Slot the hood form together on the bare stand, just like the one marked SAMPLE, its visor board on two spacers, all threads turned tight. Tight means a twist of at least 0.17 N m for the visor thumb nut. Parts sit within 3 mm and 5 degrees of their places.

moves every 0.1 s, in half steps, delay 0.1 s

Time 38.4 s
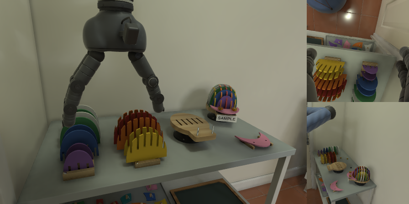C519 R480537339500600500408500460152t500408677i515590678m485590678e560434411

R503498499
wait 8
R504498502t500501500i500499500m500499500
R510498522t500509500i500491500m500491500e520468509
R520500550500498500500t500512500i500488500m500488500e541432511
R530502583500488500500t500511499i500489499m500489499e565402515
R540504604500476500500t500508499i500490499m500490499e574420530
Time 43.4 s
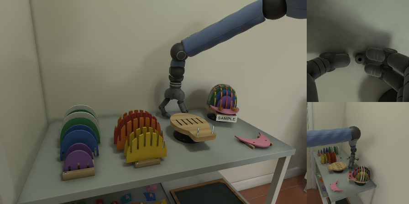C519 R529606485500600500589500455025t500475659i515523660m485523659e620462459

hold
hold
R499498497t500504500i500497500m500497500
R499498497501498498500t500505500i500496500m500496500
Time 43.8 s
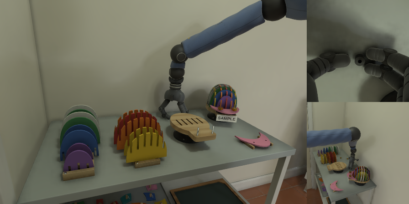C519 R529608485500600500589500455025t500476658i515523660m485523659e620463460

hold
R499498497500500500500t500503500i500496500m500496500
Rt500503501i500496501m500496501
Ri500496501m500496501
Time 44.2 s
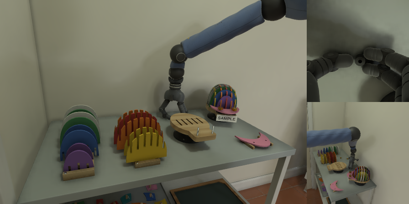C519 R529608485500600500590500456015t500481658i515518660m485518660e619463459

Rt500503500i500496500m500495500
Rt500504500i500495500m500495500
Ri500495500m500495500
R499498497t500499500i500501500m500495500
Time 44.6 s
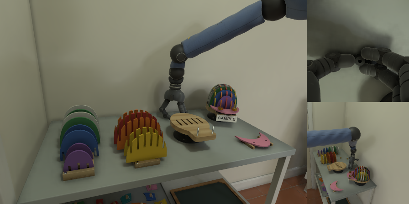C519 R529607485500600500590500456007t500484659i515514660m485513660e620463459

Rt500500499i500499499m500499499
Rt500502498i500498499m500499499
R499496497i500497499m500500499
R499488497
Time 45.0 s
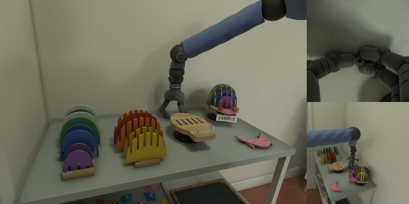C519 R529608485500600500590500456006t500484658i515513660m485512660e619463459

R499478497m500499499
R499468497m500498499
R501464498
R501476498
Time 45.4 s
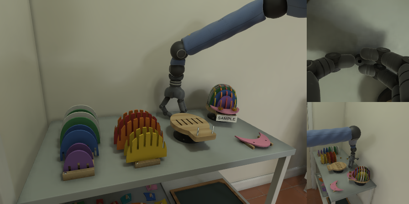C519 R529603485500600500590500456006t500484658i515513660m485512660e620460459

hold
R499498497
hold
hold
hold
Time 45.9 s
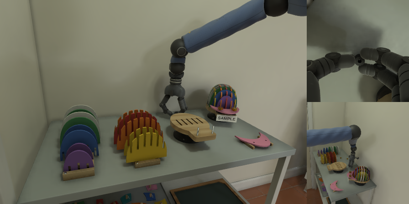C519 R529601485500600500590500456006t500484658i515513660m485512660e621458459

R500496496
R500494496
hold
Rt500503499
hold
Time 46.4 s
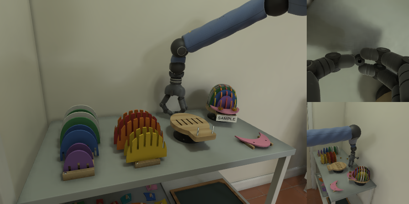C519 R529601485500600500590500456006t500484658i515513660m485512660e621458459

hold
R501470492500504500500i500497499m500498499
R505442483500508500500
R515418461502516501500e530448500
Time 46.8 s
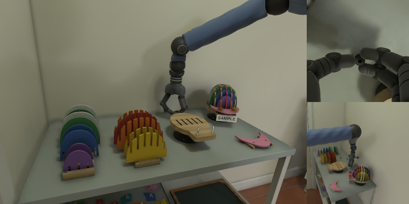C519 R529597484500600500589500454005t500485658i515513660m485512660e622457459

R527412433500524500500
R537416414498528499500
R543430401499530497500
R546446389499532497500e549472504
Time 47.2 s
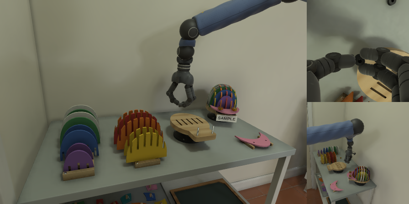C519 R536580470499600501579501439005t500485658i515512660m485512660e633445460

R548454384498534499500e547478503
R550466380496534498500e542488503
R552474379496534498500e532498503
R552488379497534497500e526502505
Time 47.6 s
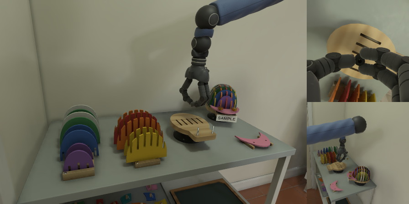C519 R547571446499600501562502421005t500485658i515512660m485512660e644439461

R553498377497536497500e515508504
R545514391498534499500e506522507
R537528409498530499500e499530508
R523538440496522498500
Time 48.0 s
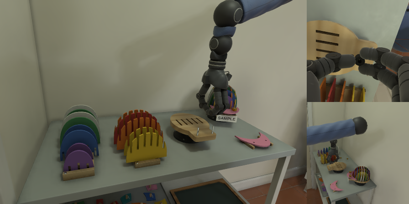C519 R558571422499600501540502408005t500485658i515512660m485512660e647439461

R511538470496514498500
R502524490
R500508496
hold
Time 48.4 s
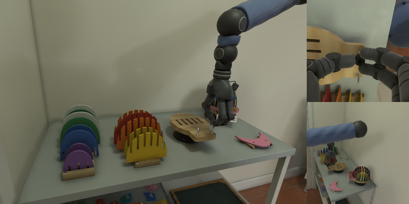C519 R560578417500600500532500405005t500485658i515512660m485512660e646446463

hold
R498502495
R498506495
R500510496
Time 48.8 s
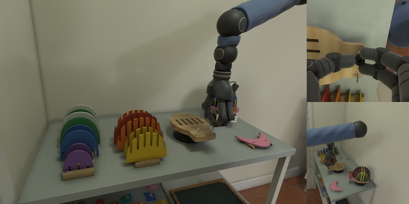C519 R560579416500600500532500405005t500485658i515512660m485512660e646446463

R499512497
R499520497
R499526497
R499528497
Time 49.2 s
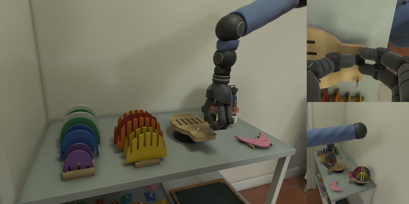C519 R560583416500600500532500405005t500485658i515512660m485512660e645449463

R499526497
R499520497
R499510497t500502499i500499499
Rt500501500i500499500m500499500
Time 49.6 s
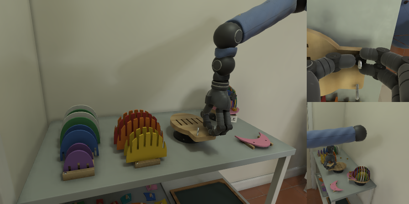C519 R560588416500600500532500405005t500485658i515512660m485512660e644453464

Rt500499500i500501500m500501500
Rt500498500i500502500m500502500
Rt500496500i500504500m500504500
Rt500495500i500505500m500505500
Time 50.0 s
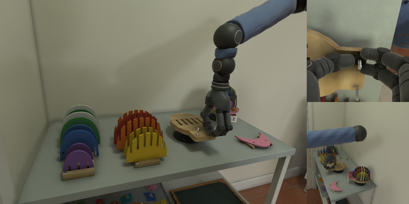C519 R560588416500600500532500405008t500483658i515514660m485513660e644454464

Rt500494500i500507500m500508500
Rt500497500m500506500
Ri500503500m500503500
Rm500501500
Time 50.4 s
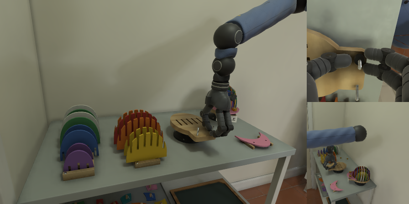C519 R560588416500600500532500405021t500477658i515520660m485521660e644454464

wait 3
R499468497e504474495
R501436503501502498500t500498500i500502500m500502500
R504408521500506500500
R508398543500510500500
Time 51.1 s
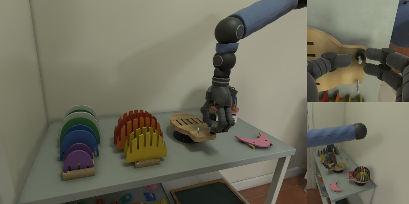C519 R560582417500600500531500405021t500477658i515521660m485521660e645448463

R514394569500514500500e568434488
R517400586500516500500e572438485
R520408600501516498500e571450487
R520416605501518498500e565458486
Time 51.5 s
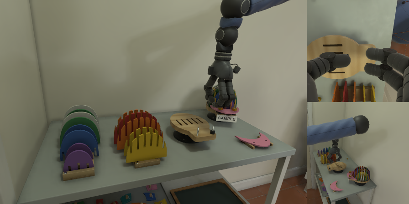C519 R563561430499600500522500403025t500476658i515523660m485523660e659434461

R519424608500518500500e556466487
R521434607501518498500e545470487
R521452594501518498500e525458482
R514472574501514498500e509462484
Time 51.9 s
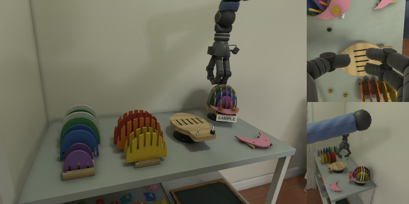C519 R568545454500600500509500400025t500476658i515523660m485523660e671426458

R507494544503510499500e502488494
R503516519e500512504
R500514504502502501500
hold
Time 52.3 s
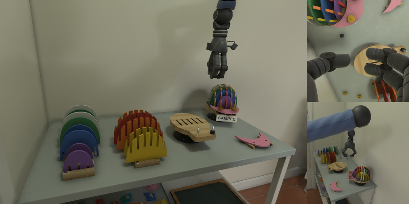C519 R570543466500600500501500400025t500476658i515523660m485523660e672422456

R500498496
hold
hold
hold
